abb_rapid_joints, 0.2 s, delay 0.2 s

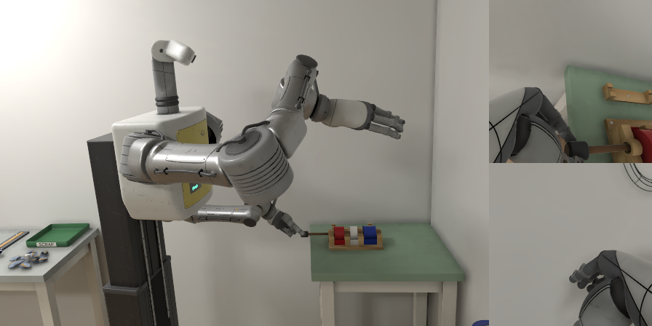R joints 81 53 -44 122 -135 81 -45, 612 -5 544, 46 76 -47, 86 -51 1, 104, tips 9 -10 133, 25 112 135, 7 113 135, -11 113 131. L joints -38 16 -4 129 -16 -57 139, 341 442 45, 82 -16 -56, 15 -87 47, 8, tips 16 -33 134, 17 -66 135, 7 -49 68, -11 -47 60. Torso joints 832. Base. Camera 606 -1111 732, -28 93 -24, 96 27 -8
T_ROB_R: MoveAbsJ [81.3,52.6,-44.2,121.7,-135.2,81.1,-44.6], vmax, fine, tool0;
T_ROB_R: g_MoveTo 103.7;
T_ROB_R: Set_thumb [8.8,-10.0,133.1];
T_ROB_R: Set_index [24.9,112.2,134.9];
T_ROB_R: Set_middle [6.5,112.7,135.3];
T_ROB_R: Set_ring [-11.4,113.1,131.4];
T_ROB_L: MoveAbsJ [-37.7,15.6,-3.5,128.9,-15.6,-57.3,139.1], vmax, fine, tool0;
T_ROB_L: g_MoveTo 7.8;
T_ROB_L: Set_thumb [15.8,-33.4,133.7];
T_ROB_L: Set_index [16.7,-66.2,135.0];
T_ROB_L: Set_middle [7.4,-48.6,68.2];
T_ROB_L: Set_ring [-10.7,-47.1,60.1];
Set_torso [831.9];
Set_base [0.0,0.0,0.0];

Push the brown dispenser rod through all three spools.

T_ROB_R: MoveAbsJ [81.4,52.7,-44.1,121.9,-135.2,81.2,-44.5], vmax, fine, tool0;
T_ROB_L: MoveAbsJ [-27.4,17.6,-3.2,124.3,-13.4,-63.2,139.1], vmax, fine, tool0;
T_ROB_L: g_MoveTo 0.0;
T_ROB_L: Set_thumb [19.5,-69.1,118.1];
T_ROB_L: Set_index [23.6,-32.5,118.2];
T_ROB_L: Set_middle [7.4,-48.7,68.2];
T_ROB_L: Set_ring [-10.7,-47.2,60.1];
Set_base [-0.2,0.2,0.0];
